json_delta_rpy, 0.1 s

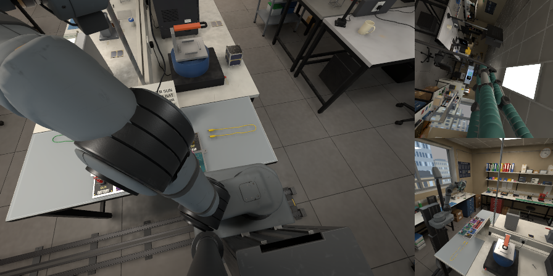R 375 140 1630, 55 -84 -7, 75 44 49, 15. Base. Camera 2 158 1708, 46 -8 -89, -17 -98 0

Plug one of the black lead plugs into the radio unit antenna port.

{"arm": {"grip": 0.08}, "base": {"forward": 0.6, "left": -7.7, "turn_left": 0.0}}
